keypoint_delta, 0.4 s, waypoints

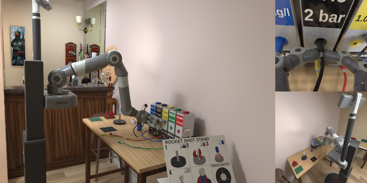R 165 487 1638, 82 42 38, 44 -7 -89, 8, tips 0 -17 157, 30 94 176, 0 15 160, -30 94 176. Base. Camera 622, 1 15 99, 100 -5 0

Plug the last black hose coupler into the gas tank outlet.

R486481494493503513503501496t500493500i500504498m500507500r500503499 B500500500
